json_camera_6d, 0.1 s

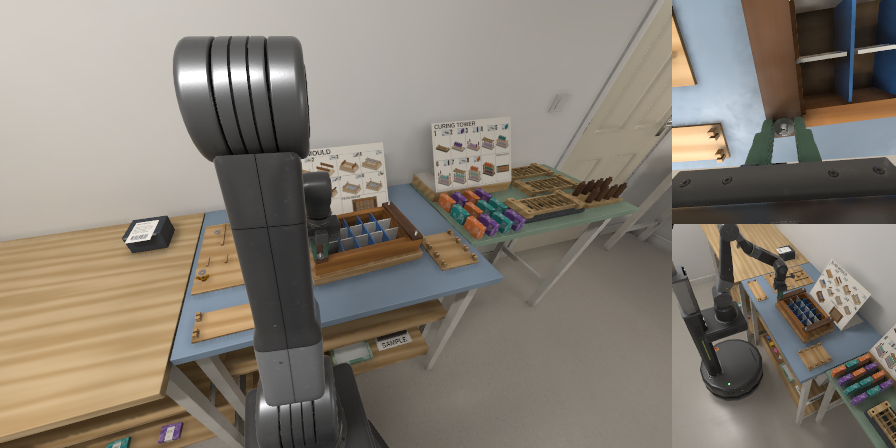R -47 88 732, 0 78 62, 97 -16 21, 22. Base. Camera 1490, 0 -78 -62
{"arm": {"position": [-0.047, 0.088, 0.732], "rotation": [-0.262, -0.600, 0.756, 0.965, -0.163, 0.206], "gripper": 0.022}, "base": [0.000, 0.000, 0.000]}

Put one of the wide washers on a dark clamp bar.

{"arm": {"position": [-0.047, 0.089, 0.732], "rotation": [-0.262, -0.601, 0.755, 0.965, -0.163, 0.205], "gripper": 0.037}, "base": [0.000, 0.000, 0.000]}
